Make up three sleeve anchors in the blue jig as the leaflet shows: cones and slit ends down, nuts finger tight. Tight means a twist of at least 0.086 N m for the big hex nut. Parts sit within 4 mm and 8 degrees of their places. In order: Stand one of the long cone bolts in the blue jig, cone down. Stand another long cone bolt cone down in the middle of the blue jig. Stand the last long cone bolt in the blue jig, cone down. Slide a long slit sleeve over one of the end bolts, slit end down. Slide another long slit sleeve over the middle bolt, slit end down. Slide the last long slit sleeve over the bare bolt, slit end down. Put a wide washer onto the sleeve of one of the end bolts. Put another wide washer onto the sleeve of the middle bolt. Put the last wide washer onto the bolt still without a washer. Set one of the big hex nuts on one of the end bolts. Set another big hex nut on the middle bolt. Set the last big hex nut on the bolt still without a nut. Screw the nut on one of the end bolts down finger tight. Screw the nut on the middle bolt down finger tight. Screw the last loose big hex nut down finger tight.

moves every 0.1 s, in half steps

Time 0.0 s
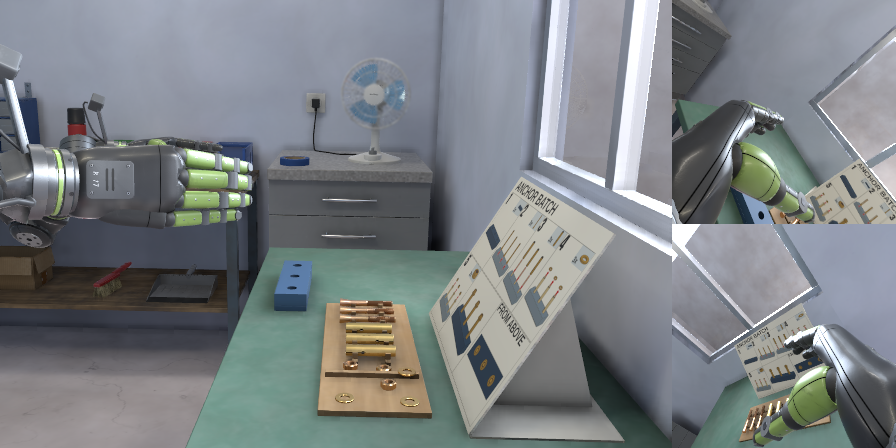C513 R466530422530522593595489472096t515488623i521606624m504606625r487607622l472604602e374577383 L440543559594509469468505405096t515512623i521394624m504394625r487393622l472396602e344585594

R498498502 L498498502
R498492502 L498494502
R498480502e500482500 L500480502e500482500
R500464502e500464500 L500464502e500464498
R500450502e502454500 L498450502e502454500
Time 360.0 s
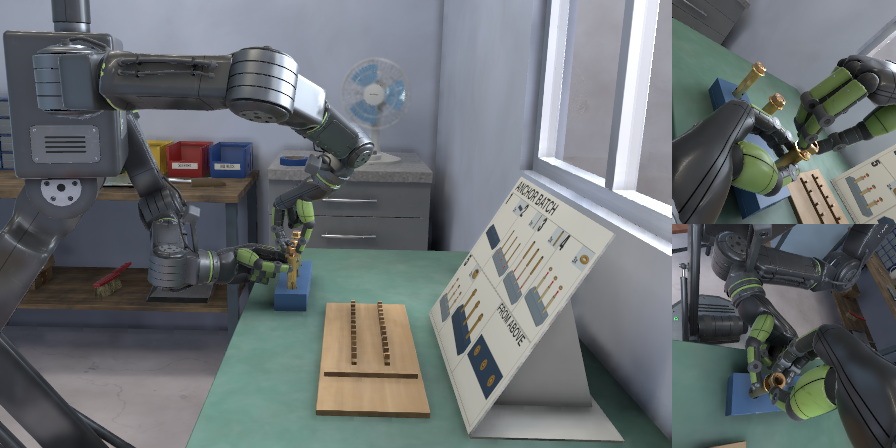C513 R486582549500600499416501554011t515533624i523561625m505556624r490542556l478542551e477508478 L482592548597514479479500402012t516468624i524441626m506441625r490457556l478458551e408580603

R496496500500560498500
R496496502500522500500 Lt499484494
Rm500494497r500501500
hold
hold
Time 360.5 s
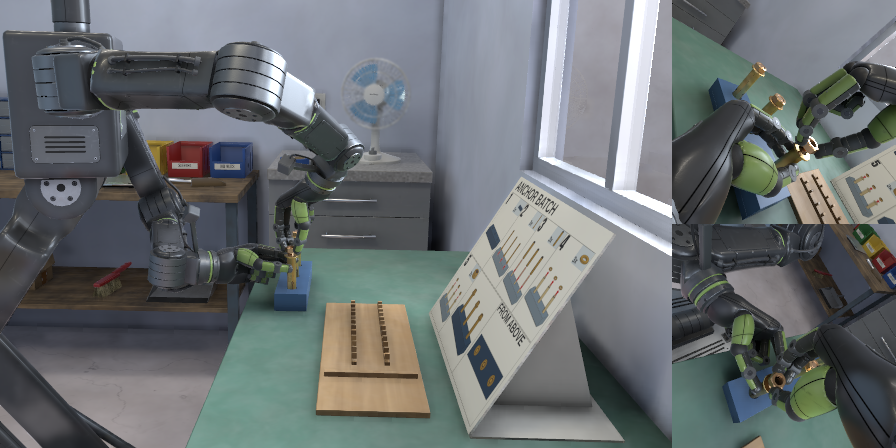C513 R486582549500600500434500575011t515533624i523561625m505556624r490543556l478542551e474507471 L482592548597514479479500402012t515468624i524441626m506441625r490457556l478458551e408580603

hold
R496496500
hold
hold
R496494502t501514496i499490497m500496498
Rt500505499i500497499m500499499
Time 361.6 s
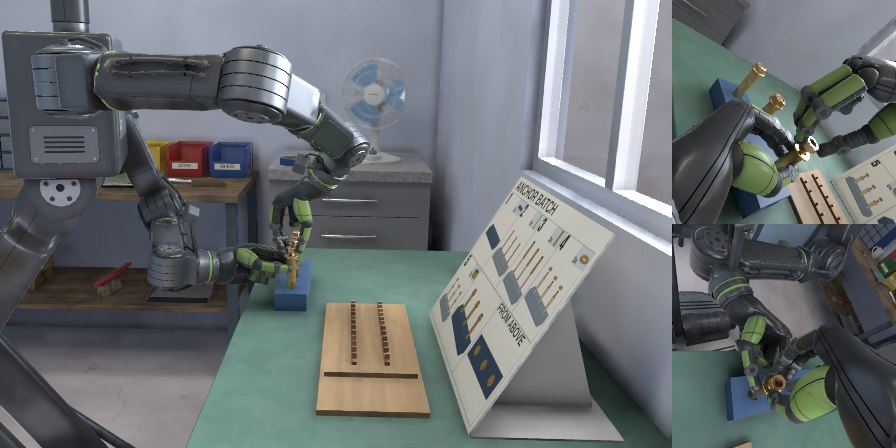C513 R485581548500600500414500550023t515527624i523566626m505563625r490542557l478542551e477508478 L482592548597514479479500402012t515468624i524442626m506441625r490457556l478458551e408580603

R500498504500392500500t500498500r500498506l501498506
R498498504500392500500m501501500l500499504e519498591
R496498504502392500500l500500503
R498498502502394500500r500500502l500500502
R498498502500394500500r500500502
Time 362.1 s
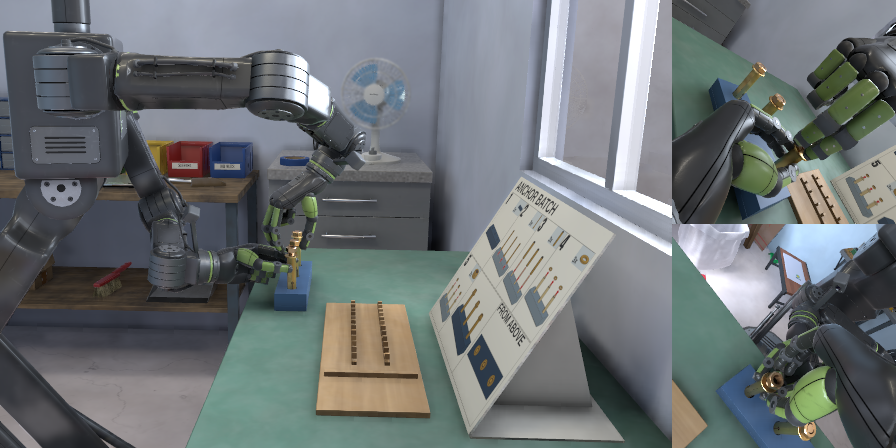C513 R485581549500600501411501454030t515524624i523569626m506569625r490540563l478540558e482508500 L482592548597514479479500402012t515468624i524442626m506441625r490457556l478458551e408580603

R498498502500394500500r500500502e500478554
R496498502500392500500r500500502l501500501 Le500500502
R496498500500394500500
R498496502500394500500l500499501
R496500500500396500500
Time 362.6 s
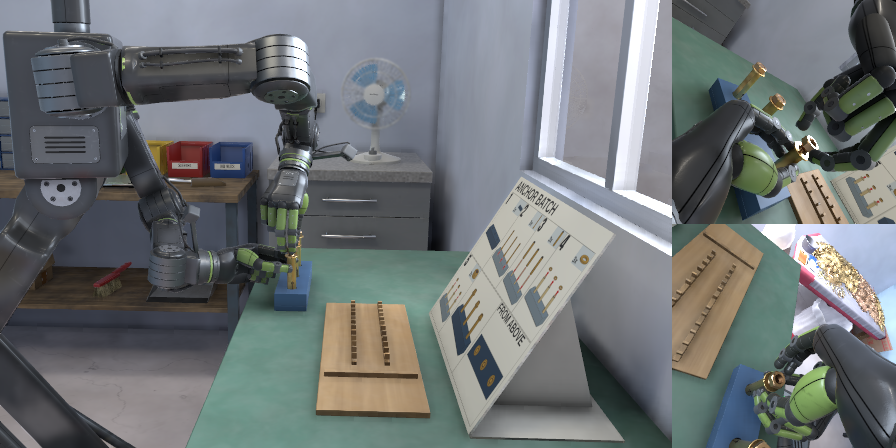C513 R485581550500600500491500400030t515524624i523569626m506569625r490540566l479539559e481502510 L482592548597514479479500402012t515468624i524441626m506441625r490457556l478458551e409580603

R496498500502394500500
R498498500502396500500
R498498500502396500500
R498498498502394502500l501500500 Lt501484495i498512496
R498498498500394500500e492464450
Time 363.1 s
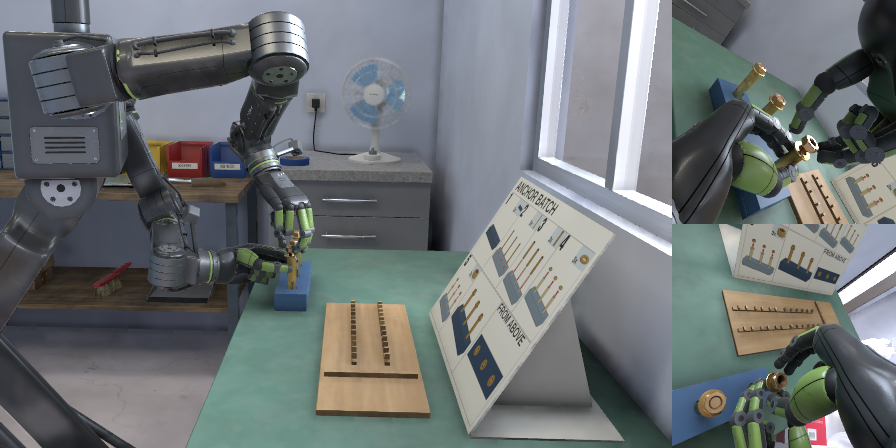C513 R484581549500600500579500438030t515525624i523569626m506569625r490540566l478539560e480494504 L482592548597514479479500402012t515468624i524442626m506441625r490457556l478458551e409580603

R498500498500394500500e492478428
R498500500502394502500e487510396
R500498498502396502500e478532369
R500498496502404502500e466546367
R500498498502438500500
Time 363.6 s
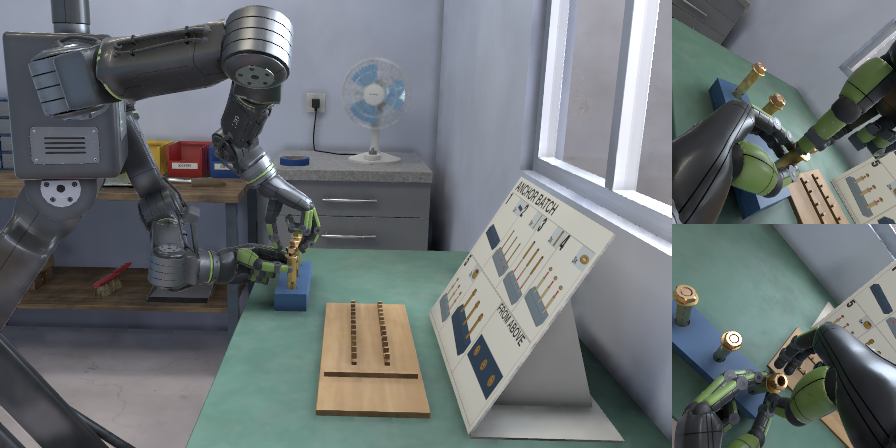C513 R484581549500600499595501531030t515525624i523569626m506569625r490540566l479539560e476497476 L482592548597514479479500402012t515468624i524442626m506441625r490457556l478458551e409581603

hold
hold
hold
hold
R500498498
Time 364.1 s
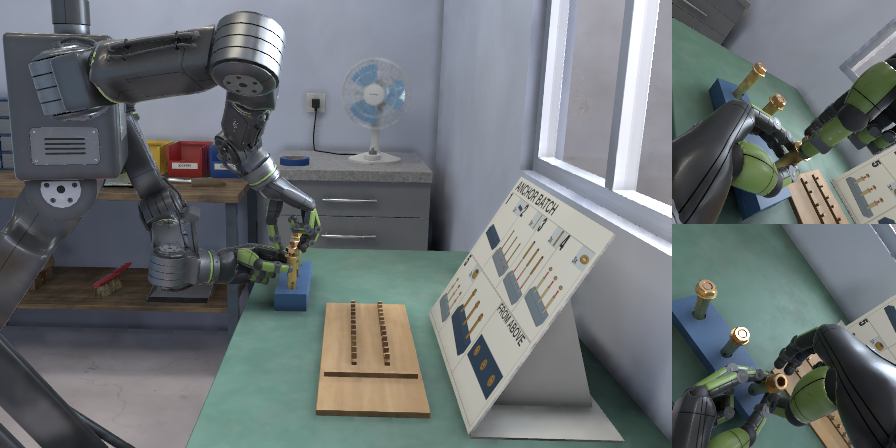C513 R484581549500600500592500540030t515525624i523569626m506569625r490540566l479539560e474498473 L482593548597514479479500402012t515468624i524442626m506441625r490457556l478458551e409581603

R500498498t500504500i500494500m500495500e498510490
R502500498e498514484
Rt500504500i500494500m500495500e498514488
R500500500502500500500t500504500i500494500m500495500
Ri500494500m500495500
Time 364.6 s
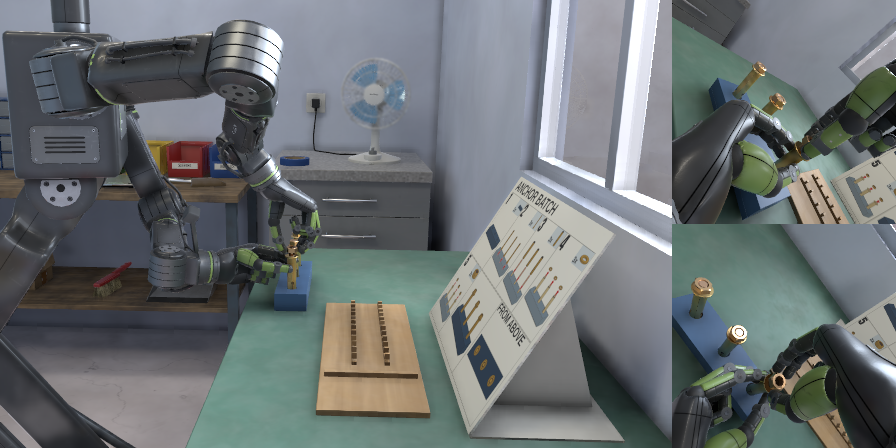C513 R485581548500600500592500540018t515529624i523562626m506563625r490540566l479539560e473501470 L482593548597514479479500402012t515468624i524442626m506441625r490457556l478458551e409580603

Rt500504500m500495500
Rt500499500i500499499m500495500
Rm500495500
R498498502498522500500t500502499i500497499m500499499
R496500504498564500500t501512497i499493498m500498498r500500499l500500499e526530557
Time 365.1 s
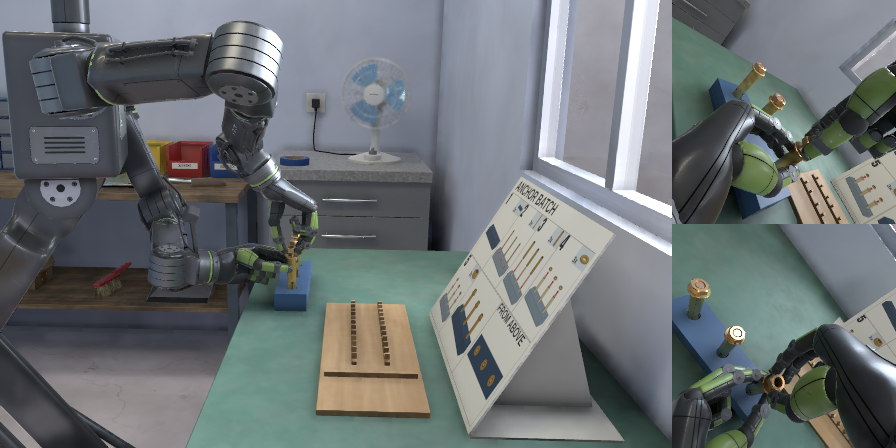C513 R485581548500600500594500534015t515528624i524560625m507557626r490540566l479539560e474501471 L482592548597514479479500402012t515468624i524442626m506441625r490457556l478458551e409580603

R496500504498594500500t502519495i499490498m499495497r500500497l500500497
R496498506498604498500t504523492i498488496m499491495l501500497e533526595
R496498506498604498500t504521493r500500497 Le500498500
R496498506496604498500t505521493i497487495m500491496r500500497l501501497e517508592 Le500504500
R496498504496604500500r500500497e511468592
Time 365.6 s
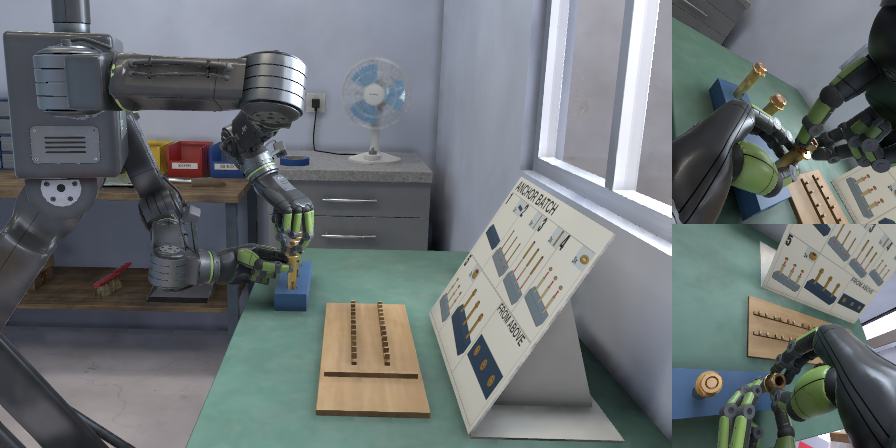C513 R485582549500600501584501445010t513532624i525559626m506556624r490540562l479539556e481508494 L482593548597514479479500402012t516468624i524442626m506441625r490457556l478458551e409581603

R498496504498604498500r500500497l500500498e503454588
R500498506498606498500r500500497l500500498e498464570
R498496506498606500500
R500496504498606500500e501514520
R500498502498604500500t506521493i497486495r499501498l500501499 Lt499484495i497513494
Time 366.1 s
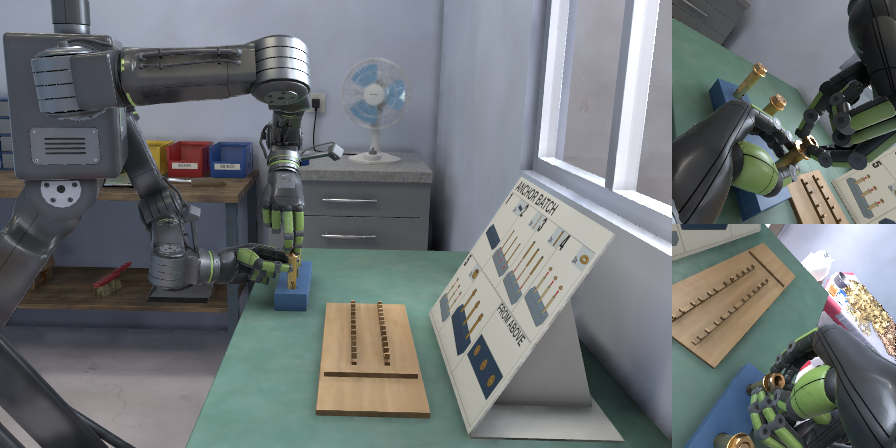C513 R485582549500600500502500400010t514532624i525559626m507556625r491540558l479540553e481503509 L482593548597514479479500402011t516468624i524441626m506441625r490457556l478458551e409580603

R500498502498604500500
R500496502500606500500 L496500498
R500498500500606498500r500502499l500501499
R502498498498604498500
R502498498498606500500
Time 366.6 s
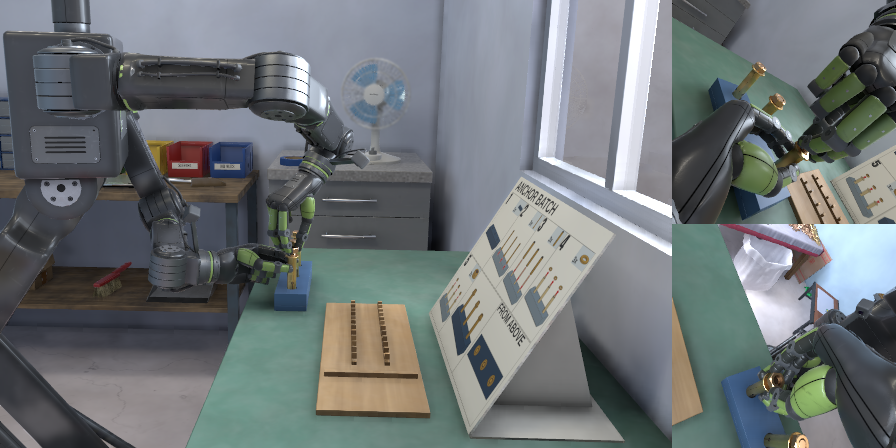C513 R485582549500600500418500442010t515533624i525560626m507556625r490542556l478541551e482509502 L482592548597514479479500402012t515468624i523442625m506441625r490457556l478458551e408580603

R502498498498606500500
R500498498498606498500
R498498498498606498500
R498498498500606498500 Li498511496
R498498498500606500500
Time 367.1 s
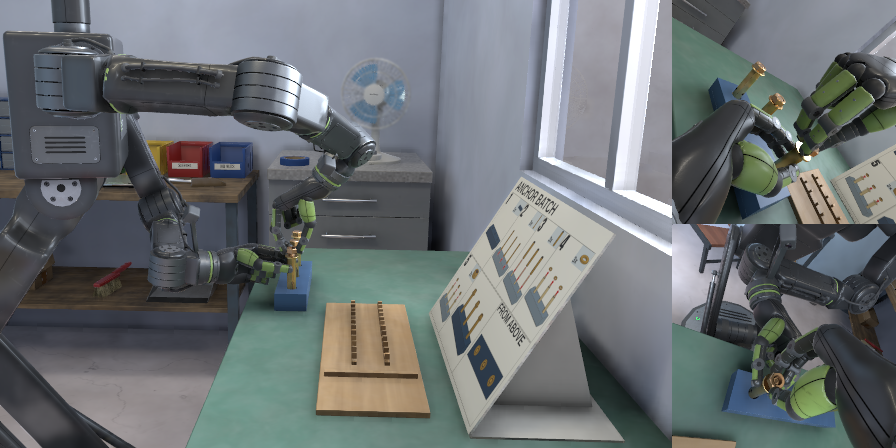C513 R485582549500600500406500535010t515533624i525559626m507556625r490542556l478542551e478511481 L482592548597514479479500402012t515469624i523442625m506441625r490457556l478458551e408580603

R498498498500584500500
R498498500500542500500t505521493i496485494m499493497r500501499
hold
hold
hold
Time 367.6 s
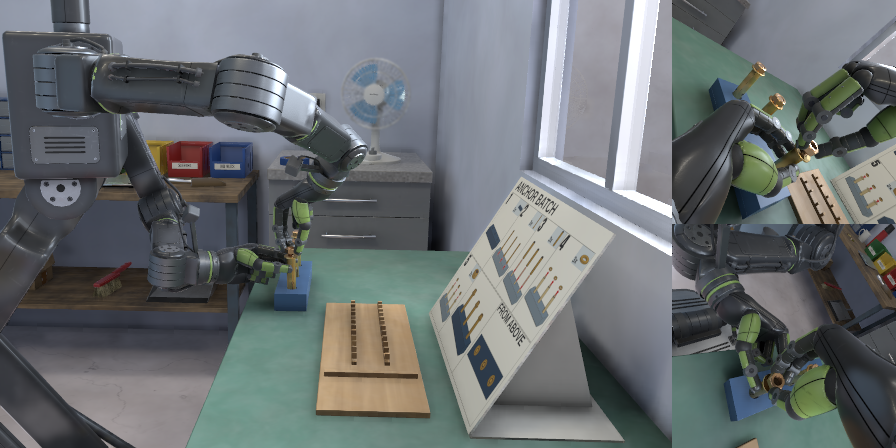C513 R486582548500600501426500567010t515532624i525559626m506555624r490543556l478542551e475511472 L482592548597514479479500402012t515469624i523442625m506441625r490457556l478458551e408580603

hold
hold
R498500500
hold
hold
R498498500t504516495i497488496m500495498
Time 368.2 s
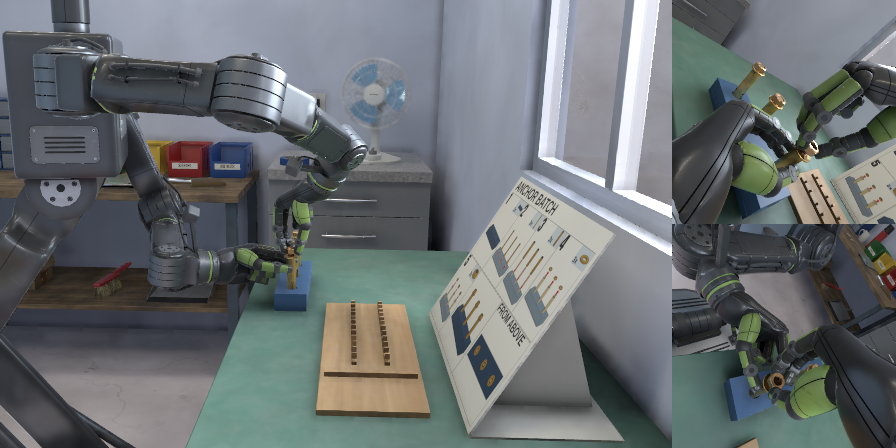C513 R486582548500600501426500567010t515532624i524559626m506555624r490543556l478542551e475511472 L482592548597514479479500402012t515469624i523442625m506441625r490457556l478458551e408580603

Rt501506499i499496499m500498500
Rt500499500i500501500m500501500
R498498500500492500500t500497500i500503500m500503500
R500498502500456500500t500495500i500505500m500505500
R500498504502418500500t500491500i500510499m500514500r500498504l500499504
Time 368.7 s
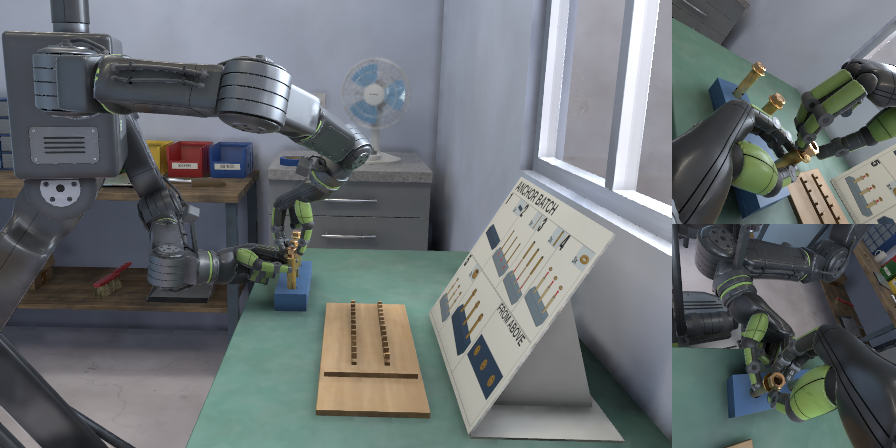C513 R486582548500600501413500549020t515527625i524565626m506560625r490543556l478542551e476511475 L482592547597514479479500402012t515468624i523442625m506441625r490457556l478458551e408580603

R498498506502398500500t500495500i499507499m500514500r500499503l500499503
R498496504502394500500i499504499m500508500r500498506l501498506
R498496504502394500500t500501500m500501500l500500503e517490586
R498498504502394500500i500499500m500498500l500500503
R496498502500396500500r500500502l500500502
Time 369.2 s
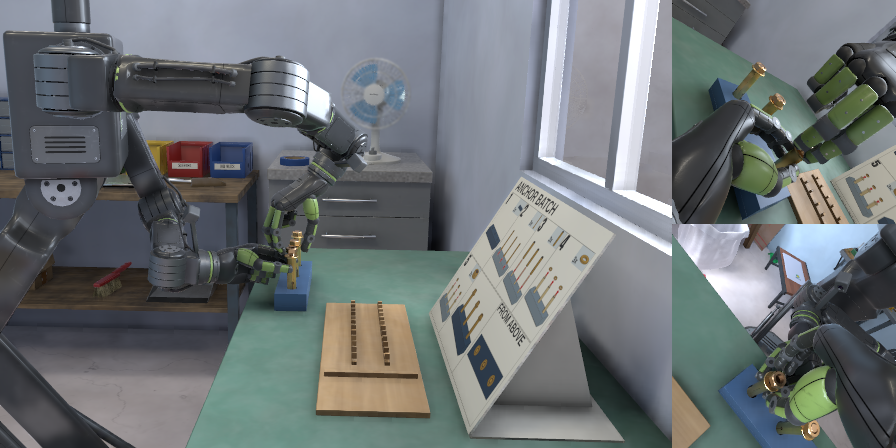C513 R486582549500600501411500455031t515524625i524570625m506570625r490540563l478540557e481511497 L482592548597514479479500402012t515469624i523442625m506441625r490457556l478458551e408580603

R496498502500396500500r500500502
R498496504502394500500r500500502e500462552
R498498504502394500500r500500502l501500501
R496498500500394498500e497462528
R496498500502394500500l500499501
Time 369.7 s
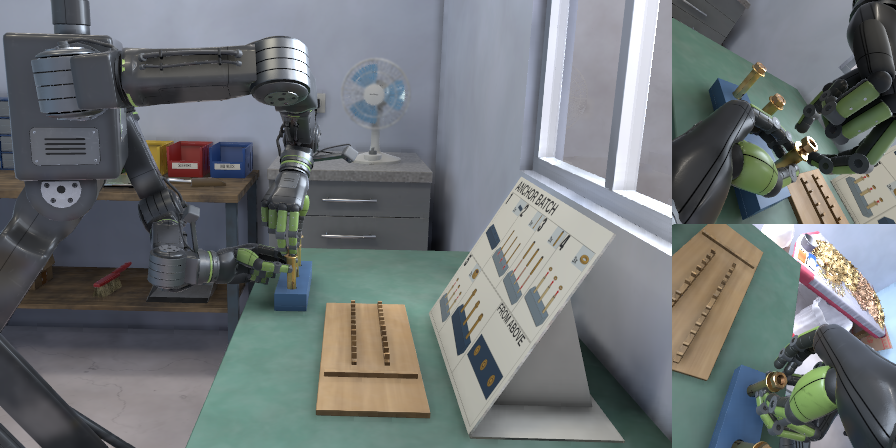C513 R485582549500600500490500401030t515524625i524569625m506569625r490540565l479540559e481503509 L482592548597514479479500402012t515469624i523442625m506441625r490457556l478458551e409581603

R498498500502396500500
R498498500502396500500
R496498500502396500500
R496498500502396500500
R498498498502396500500
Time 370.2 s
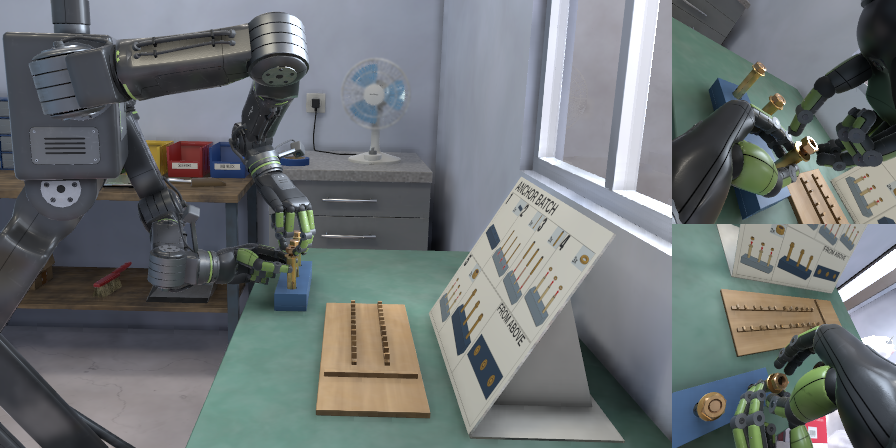C513 R485582549500600501578501437030t515524625i524569625m506569625r490540566l478539560e481495505 L482592548597514479479500402012t515469624i523442625m506441625r490457556l478458551e409581603

R500498498502396500500
R498500498502396500500e490492418
R498500498502396500500e484518384
R498500498502396502500e472544361
R500500498502402502500e460554363
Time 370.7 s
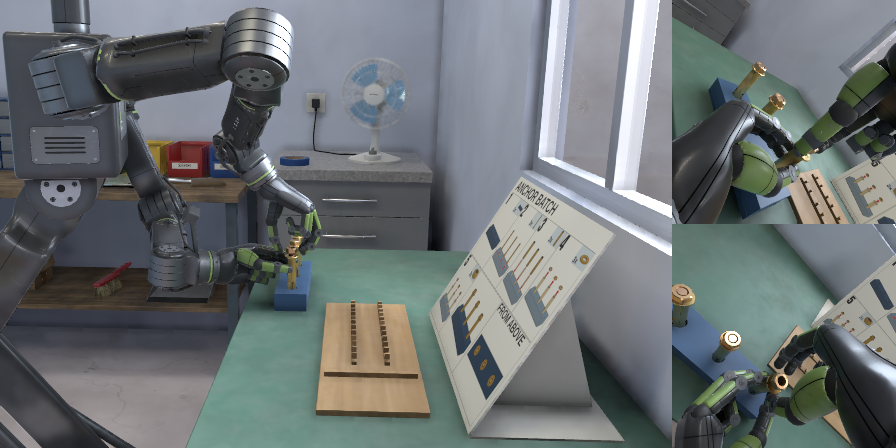C513 R484582549499600500596501530030t515524625i524569625m506569625r490540566l478539560e477496479 L482592548597514479479500402012t515468624i523442625m506441625r490457556l478458551e409580603

R502498498502438498500e467540411
hold
Lm499509496
hold
hold
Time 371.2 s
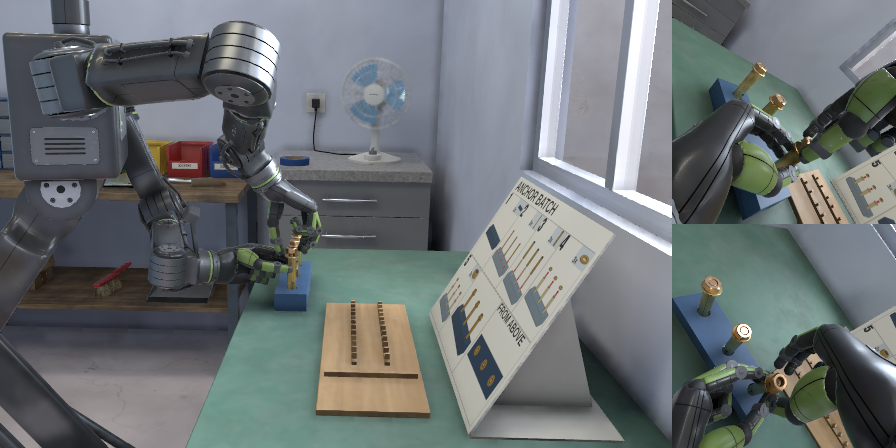C513 R485582549500600500589499546030t515524625i524569625m506569625r490540566l478539560e473501469 L482592548597514479479500402012t515469624i523442625m506441625r490457556l478458551e409581603

hold
R500498500
hold
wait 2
Rt500506500i500495500m500496500
R496496502498500502500
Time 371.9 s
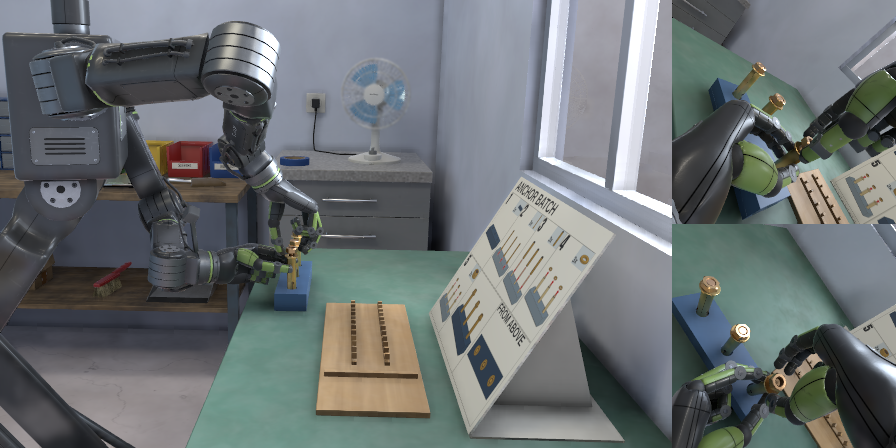C513 R485582548500600500589499546027t515525625i524568625m506568625r490540566l478539560e473501468 L482592548597514479479500402012t515469624i523442625m506441625r490457556l478458551e409581603

Rt500506500i500495500m500496500
Rt500505500i500495500m500496500
Rt500505500i500495500m500496500
Rt500500499i500495500m500496500
Rt500500499i500500499m500496500
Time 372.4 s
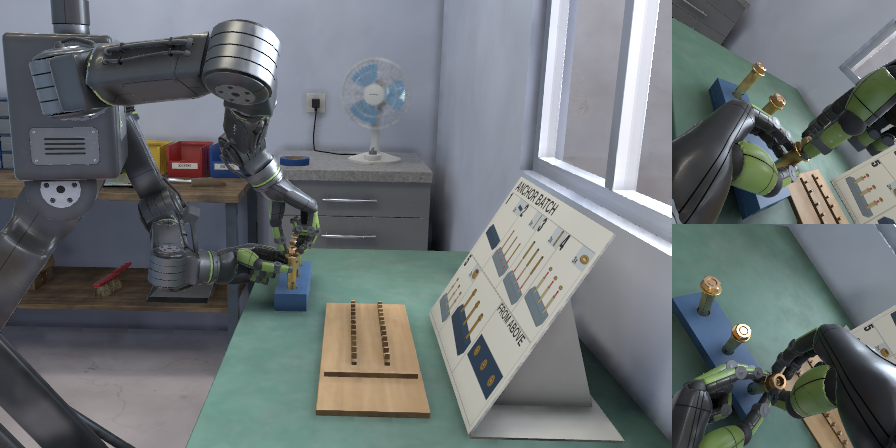C513 R485581548499600500589501546016t515531625i524561626m506562625r490540566l478539560e473501469 L482592548597514479479500402012t515469624i523442625m506441625r490457556l478458551e409581603

R498498500500506500500m500495500
R498500502500542498500i500501500m500498500
R496500504498582498500t501508498i499494499m500498499l501500499
R496498506498602498500t502516495i499491498m499496497r500500497l501500497
R496498506496604498500t503522492i498489496m499492495
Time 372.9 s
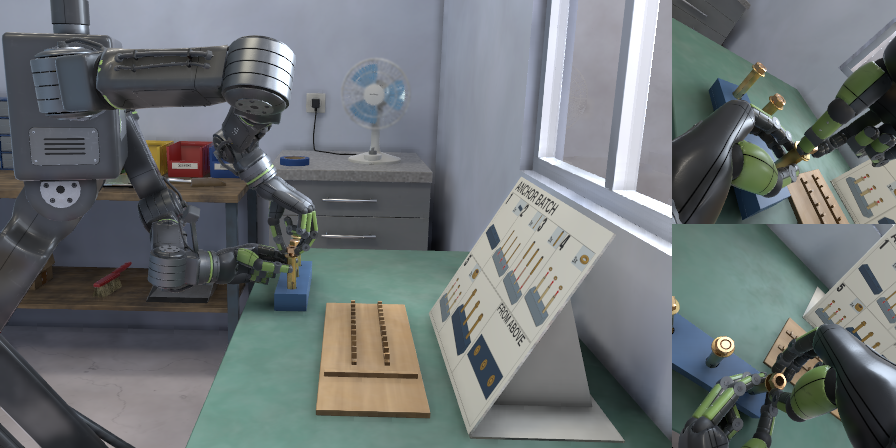C513 R485582549499600500600501497013t514532624i524560625m506559625r490540565l479539559e478506481 L482592548597514479479500402012t515468624i523442625m506441625r490457556l478458551e409581603

R496496506496604498500t504521493r500500497l501500497e523526593
R496496506496604498500i498489497m500493497r500500497l501501497e515490596 Le500496500
R498496506496606498500t504519494i498489496e509462596
R498496506496604498500i498488496r500500497l500500498e502458580
R498496506498604498500r500500497l500500498e498470562
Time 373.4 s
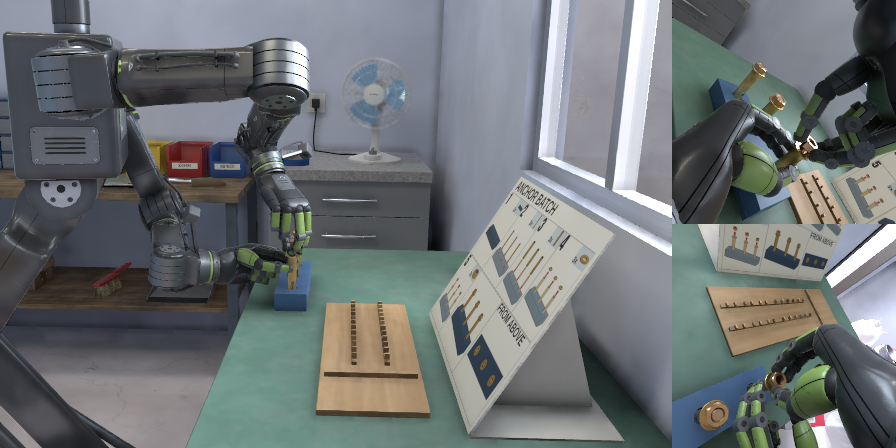C513 R485582549499600500554500416011t514533624i524561625m506558624r491540560l479540554e481503505 L482592548597514479479500402012t515468624i523442625m506441625r490457556l478458551e409580603

R500496504498606498500e497486544
R502494504498606498500
R500494504498604500500m500492496r499501498l500501499 Lt498483494i499511496
R500496502498606500500
R500496500498606498500
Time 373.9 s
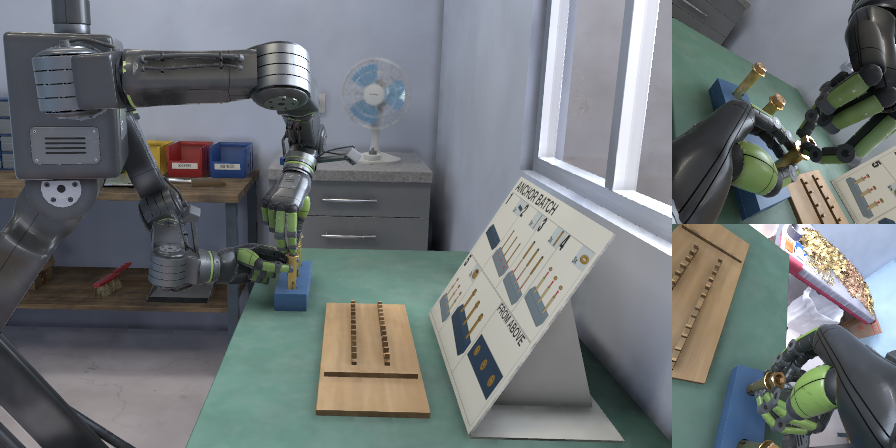C513 R485582549500600500460500408011t514534624i524561626m506558624r490541557l479540552e481506509 L482593548597514479479500402011t515468624i524442626m506441625r490457556l478458551e409580603

R500496500498604498500t504518493i497487495r500502499l500501499
R500496500498602500500
R500496500498604500500
R500496498498604498500
R498496498498604498500
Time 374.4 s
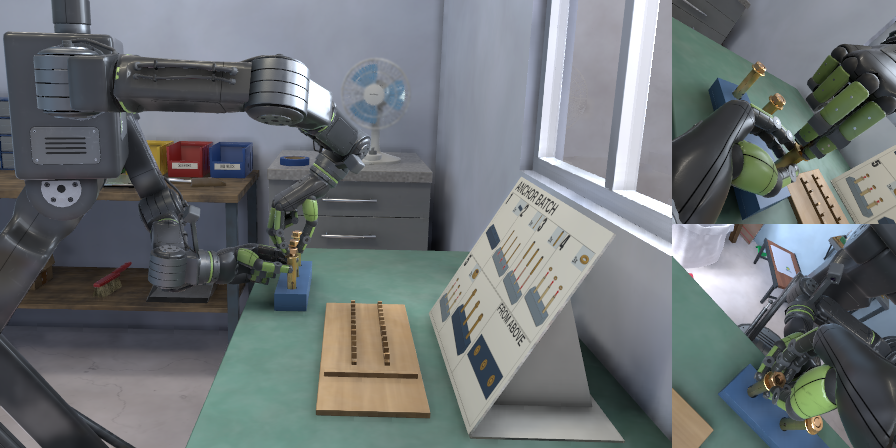C513 R486582549500600499402500482011t515534624i524561626m507558624r490542556l478541551e481510495 L482593548597514479479500402011t515468624i524442625m506441625r490457556l478458551e409580603

R496496498498604498500
R496496498498602498500
R496496498498596500500
R496496500500560500500 Lt500483494
R498496502500522500500
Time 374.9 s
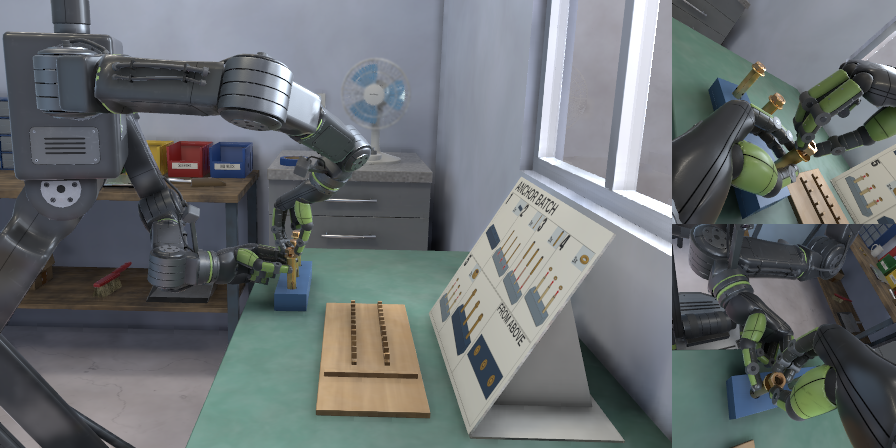C513 R485582548499600500421500561011t515533624i524561626m507558624r490542556l478541551e476510475 L482592547597514479479500402011t514468624i524442625m506441625r490457556l478458551e409580603

Rt504518494m499494497
hold
R496496500
hold
Rt501509497i499493498m500497499
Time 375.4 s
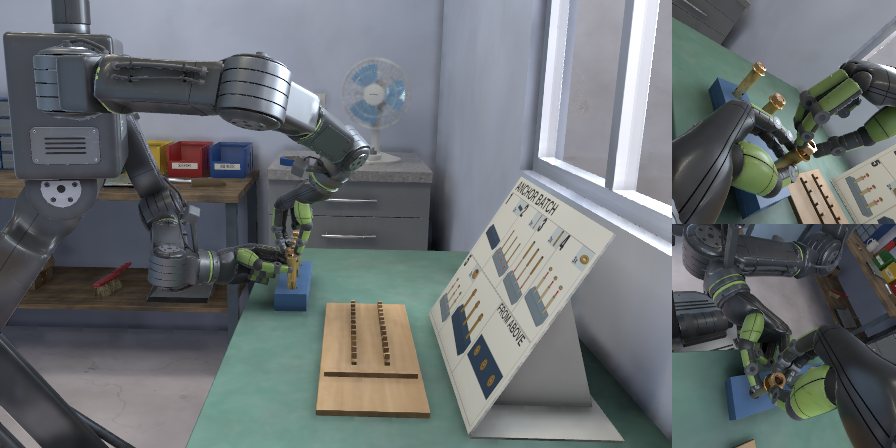C513 R486582548499600500422500562011t515533624i524561626m506557624r490542556l478541551e476510474 L482592548597514479479500402011t514468624i524442625m506441625r490457556l478458551e409580603

R498494502t500501500i501500500m500500501
Rt500498500i500502500m500502500
Rt500496500i499504500m500504500 Lt501483495i497511496m500509495
R498496500500476500500t500493500i500508500m500510500r500499502l500499501
R498498502502434500500t500493500i500507500r500497503l501497503
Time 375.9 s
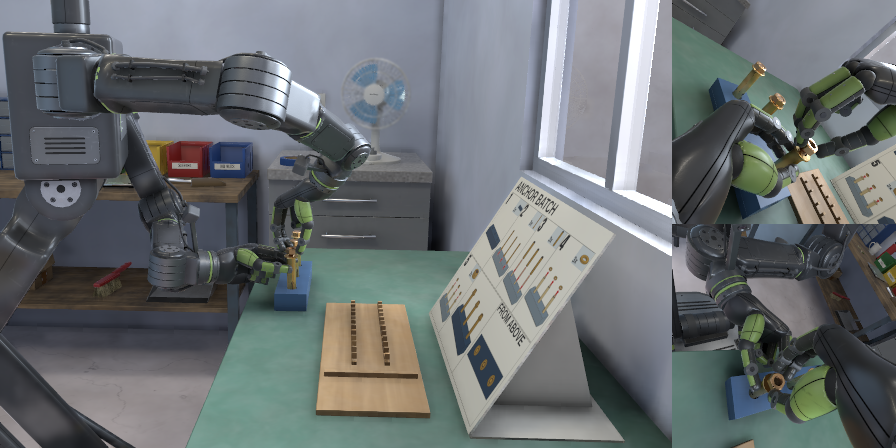C513 R486582548500600500418500557021t515528624i524566626m506563624r490542557l478541551e476510476 L482592548597514479479500402012t514469624i524442625m506441625r490457556l478458551e409580603

R498500504502404500500t500496500i500504500r500499506l501498505
R498498506502394500500i499500500m500502501r500499504l500499503
R498496504502392502500l500500502e517494590
R498498502502392502500r500500502l500500502 Lm500508496
R498498502502392500500m501501500r500500502
